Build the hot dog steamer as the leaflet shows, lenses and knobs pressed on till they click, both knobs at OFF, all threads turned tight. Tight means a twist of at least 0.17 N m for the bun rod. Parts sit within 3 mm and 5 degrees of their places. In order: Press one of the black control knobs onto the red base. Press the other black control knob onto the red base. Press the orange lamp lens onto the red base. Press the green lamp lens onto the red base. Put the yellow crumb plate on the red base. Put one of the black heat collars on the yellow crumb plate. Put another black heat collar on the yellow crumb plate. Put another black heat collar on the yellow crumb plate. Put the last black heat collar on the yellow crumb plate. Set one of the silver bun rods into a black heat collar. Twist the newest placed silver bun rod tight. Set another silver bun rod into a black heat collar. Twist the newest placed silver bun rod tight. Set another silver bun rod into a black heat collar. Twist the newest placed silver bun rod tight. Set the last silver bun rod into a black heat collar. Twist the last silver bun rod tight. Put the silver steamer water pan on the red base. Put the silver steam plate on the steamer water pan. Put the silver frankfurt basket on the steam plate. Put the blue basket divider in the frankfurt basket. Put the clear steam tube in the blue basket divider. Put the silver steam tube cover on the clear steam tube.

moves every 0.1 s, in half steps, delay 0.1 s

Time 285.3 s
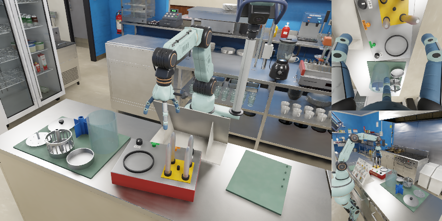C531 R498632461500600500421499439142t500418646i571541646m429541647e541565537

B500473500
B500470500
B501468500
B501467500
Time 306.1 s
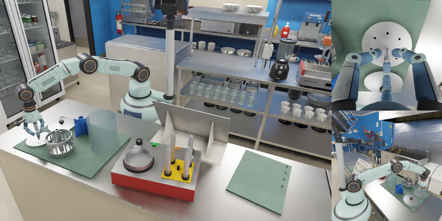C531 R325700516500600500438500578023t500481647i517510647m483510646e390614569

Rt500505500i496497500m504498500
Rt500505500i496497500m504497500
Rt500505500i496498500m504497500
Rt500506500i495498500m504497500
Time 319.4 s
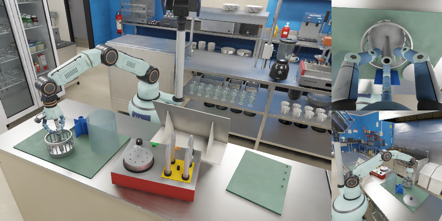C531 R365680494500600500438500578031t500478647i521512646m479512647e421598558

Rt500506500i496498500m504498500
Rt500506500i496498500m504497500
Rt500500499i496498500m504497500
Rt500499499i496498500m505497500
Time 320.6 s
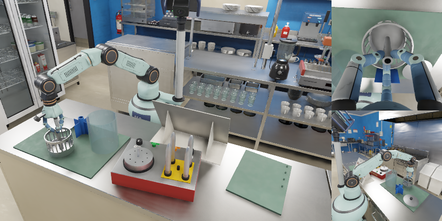C531 R365676494500600500438500578014t500487646i514509646m486507646e422596558

R533408487500496500500
R542406485500496500500
R543406483500496500500
R546402483500494500500
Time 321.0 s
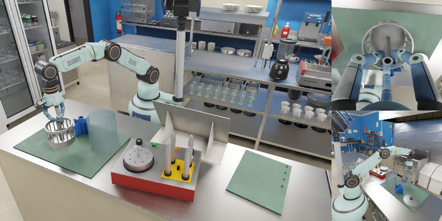C531 R372657491500600500436500577014t500487646i514509646m486507646e427591559

R546406483
R551412482501496498500
R562422484501494498500i476483482m525487483
R572436486501494498500
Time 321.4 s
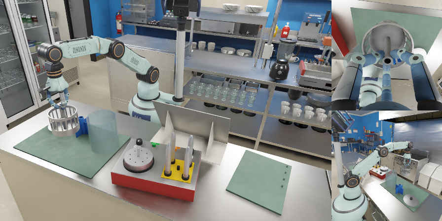C531 R382637487500600500434500575014t500487646i514509646m486507646e431589558

R586452488500494500500
R593470491500494500500
R598486495500494500500
R603494495501492498500
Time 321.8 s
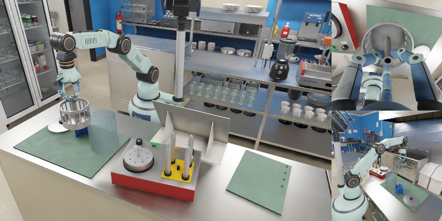C531 R400626484499600500430500572014t500487646i515508646m487508646e441581559

R600498496501492498500
R589498498500494500500i475485482m522486483
R569496499498496499500
R546496500
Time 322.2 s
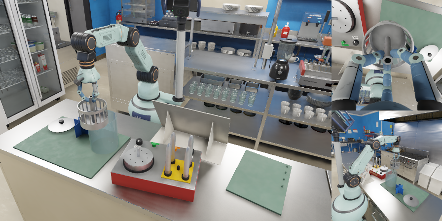C531 R421626483499600500426499568014t500487646i516508646m488508646e452573564

R520500499501498498500
Ri474486482m521486485
hold
hold
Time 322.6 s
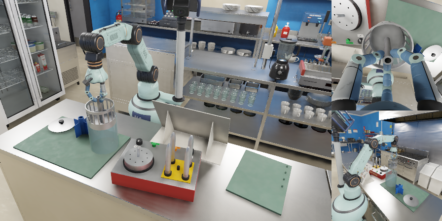C531 R427626483500600500425500566014t500487646i516508646m488508645e455572565

hold
B500503500
R500498500 B500507500
B501513500
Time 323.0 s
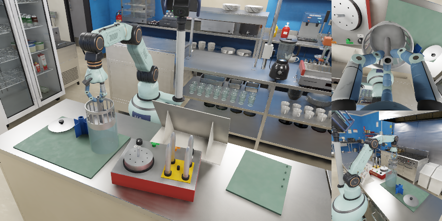C531 R427626483500600500425500566014t500487646i515508646m488508645e455572565

B501518500
B501524500
B501528500
B502531500
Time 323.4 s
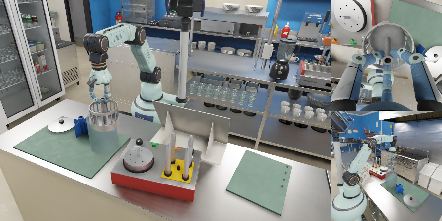C531 R434626480500600500425500566014t500487646i515508646m488508645e462572562

B502533500
B502534500
Rt501521488i473486481m521485485 B502536500
Rt501521488 B502537500
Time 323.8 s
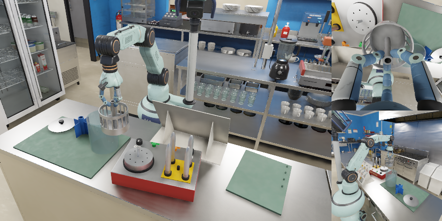C531 R446626473500600500425500566014t500487646i515508646m488508645e474572555

Rt501521488i473485481 B502536500
Rt501521488 B501535500
Rt501521489 B501532500
Rt501521489 B501529499
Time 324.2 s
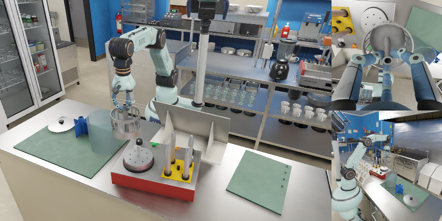C531 R461626466500600500425500566014t500487646i515508646m487507646e488572548

Rt501521488 B502525499
Rt502521488 B501521500
Rt502521488 B501516500
Rt502521488 B501511500
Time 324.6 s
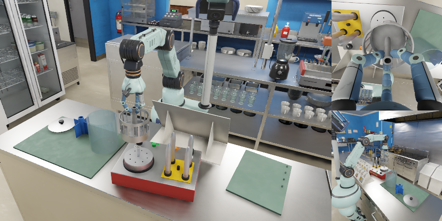C531 R471626460500600500425500567014t500487647i515508646m487507646e498572543

Rt502521488m522487485 B500506500
Rt502521488
Rt502521488
Rt502521488
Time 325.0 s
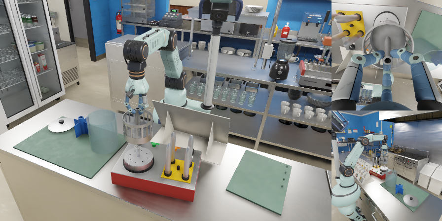C531 R473626459500600500425500567014t500487647i515508646m487507646e501572541

Rt502521488
Rt502521488
Rt502521488i473484480
Rt502521488
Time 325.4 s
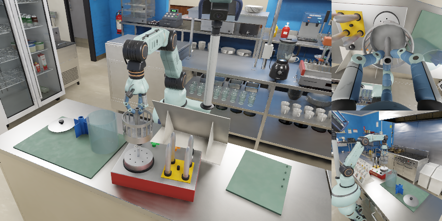C531 R473626459500600500425500567014t500487647i515508646m487507646e501572541

Rt502521488
Rt502521488i474485481
Rt502521488
R500504500t502521488m521487486
R500516500t502521488i473484480
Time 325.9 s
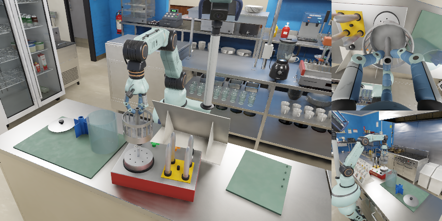C531 R473626459500600500425500567014t500487647i515508646m487507646e501572541

R500528500t502521488
R500536500t502521488
R500536500t502521488
R500528500t502521488
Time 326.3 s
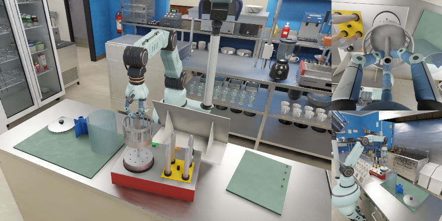C531 R473632459500600500425500567014t500487647i515508646m487507646e501571542

R500514500t502521488
R500504500t502521488
Rt502521488
Rt502521488
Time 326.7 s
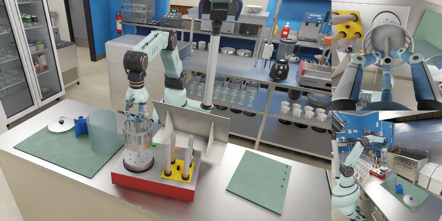C531 R473635459500600500425500567014t500487647i515508646m487507646e501571542

Rt502521488
R500502493498500499500t502521488
R500508483494500498500t502521488
R500516478494500498500t502521488m520488486
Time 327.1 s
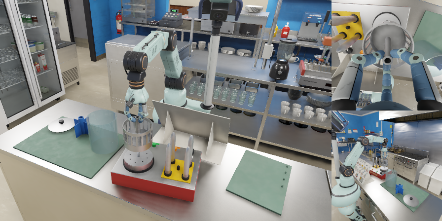C531 R473636458501600499425501567014t500487647i515508646m487507646e501572541

R500520486t502521488
R501520491497500501500t502521488
R499518497t502521488
R500510500t502521488
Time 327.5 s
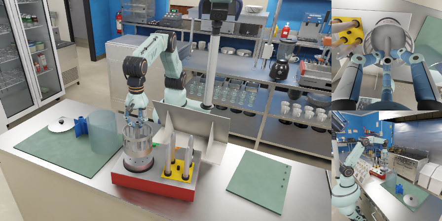C531 R473640455501600496425503567014t500487647i515508646m487507646e500573540

Rt502521488m520488487
Rt502521488
Rt502521488
Rt502521488
R500508500t502521488
R500522500t502521488
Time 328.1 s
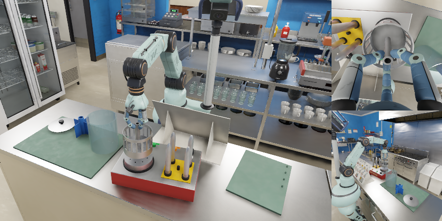C531 R473641455501600496425503567014t500487647i515508646m487507646e500573540

R500534500t502521488
R500540500t502521488
R500538500t502521488
R500526500t502521488
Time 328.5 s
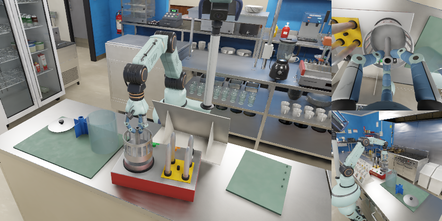C531 R473648455501600496425503566014t500487647i515508646m487507646e500574539

R502514501t502521488
Rt502521488
Rt502521488
R500502500t503521488
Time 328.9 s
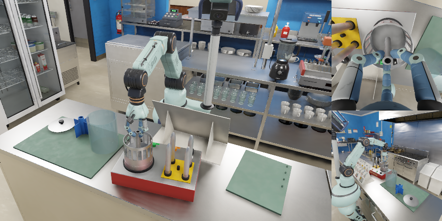C531 R473652455501600496425503566014t500487647i515508646m487507646e500574539

Rt502520488i474485481m519489488
Rt501510495i487492492m509494495
Rt500499500i500500501m500500501
R500500500t500497500i502501500m498501500
Rt500496500i503502500m497502500
Rt500487499i510506499m490506499
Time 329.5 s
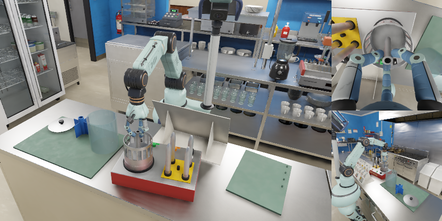C531 R473652455501600496425503566019t500484647i517510647m485508646e500574539

Rt500482500i515509500m485509500
Rt500487500i510506500m489506500
Ri504502500
hold
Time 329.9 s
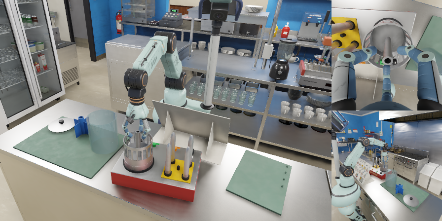C531 R473652455501600496425503566049t500467647i529517646m472516646e500574539

hold
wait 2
R500490500
R500472500
R496462502
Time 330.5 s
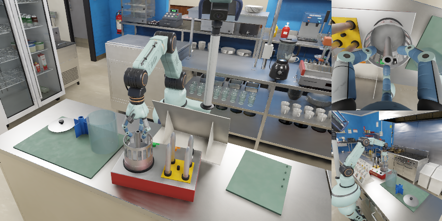C531 R473651455501600496425503566050t500467647i529516646m472516646e500574539

R494464505
R480478518501502498500
R460492533501506498500
R440502549500508500500
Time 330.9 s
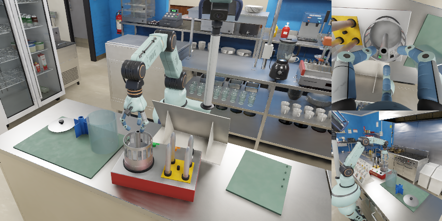C531 R470644458501600496426503567050t500467647i529516646m472516646e500572541

R427506561500508500500
R419510568500508500500
R417510569502508501500
R415512571503510499500
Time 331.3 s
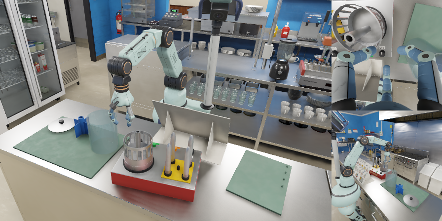C531 R454646471501600496431504572050t500467647i529516646m471516646e495569548

R418512567502510501500
R417512569502508501500
R417512572503508502500
R415512571503510502500
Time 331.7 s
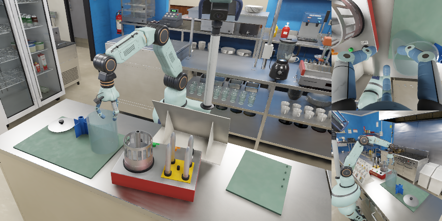C531 R436648486501600497436503576050t500467647i529516646m471516646e489568554

R417512569502510501500
R417514569502510501500
R417514569503508502500
R418516567503508502500
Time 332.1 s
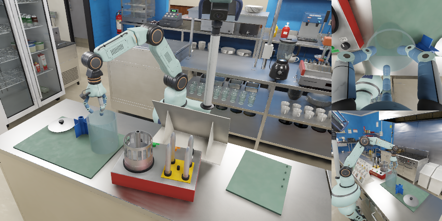C531 R417651502501600498441502581050t500467647i529516646m471516646e482569558

R417518569502508501500
R418524570502508501500
R422530568502506501500
R428544567502504501500
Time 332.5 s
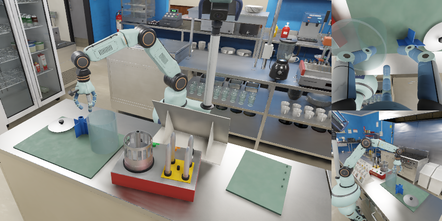C531 R400656517501600500446501584050t500467647i529516646m471516646e473572561

R433556566
R443566563
R453568555502496501500
R465558541
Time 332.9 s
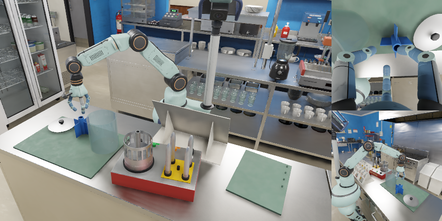C531 R386668531501600500447500585050t500467647i529516646m471516646e463578564

R475542529499498502500
R487522515499498502500
R495508507
hold
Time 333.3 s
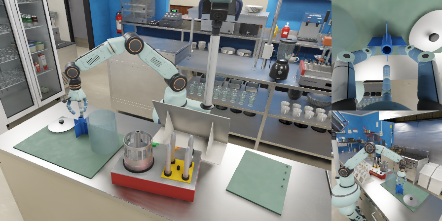C531 R381676536500600500445500584050t500467647i529516646m471516646e457583566

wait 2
R500502500
R500510500
R500522500
R500534500
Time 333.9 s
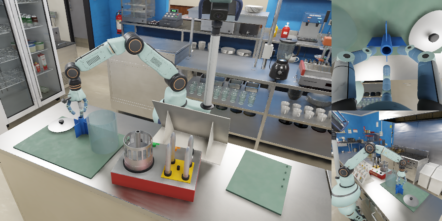C531 R381677536500600500445500583050t500467647i529516646m471516646e457583566

R500540500
R500534500
R501524498
R501512498
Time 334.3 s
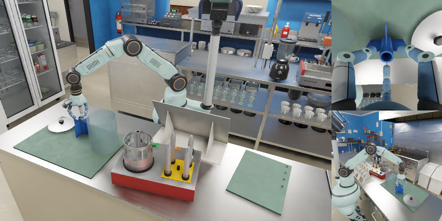C531 R381685536500600500445500583050t500467647i529516646m471516646e455585565

R502504501
hold
hold
Rt500505500i496498501m503498501
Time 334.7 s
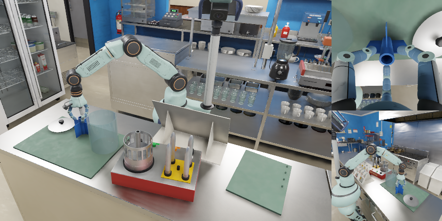C531 R381686536500600500445500583050t500467647i529516646m471516646e455586565

hold
Rt500505500i496498500m504498500
Rt500505500i495497500m505497500
Rt500505500i495497500m505497500
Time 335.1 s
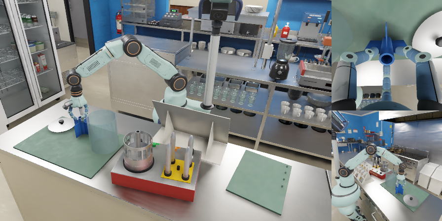C531 R381686536500600500445500583041t500473647i525514647m475514647e455586565

Rt500505500i495497500m505498500
Rt500505500i495497500m505497500
Rt500505500i495497500m505497500
Rt500501500i498499500m501499500
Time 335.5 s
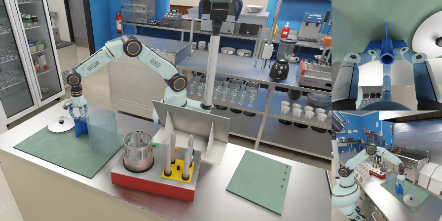C531 R381686536500600500445500583029t500478647i520511648m480511647e455586565

Rt500506497i491495496m508495496
Rt500513494i483490491m516491491
Rt500517492i479488487m521488488
R500498500
R500482500m520489489
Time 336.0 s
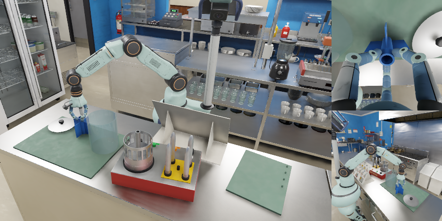C531 R381686536500600500445500583026t500480646i519510646m481510646e455586565

R500458500i480489489
R502430497500498500500
R505408493
R507394490500496500500
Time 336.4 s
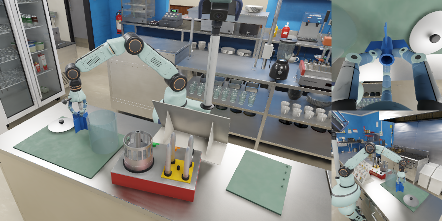C531 R382675536500600500444500583026t500480646i518510646m481510646e457583566

R511392488500494500500
R513392485501494498500
R518396481501494498500
R527398475500494500500
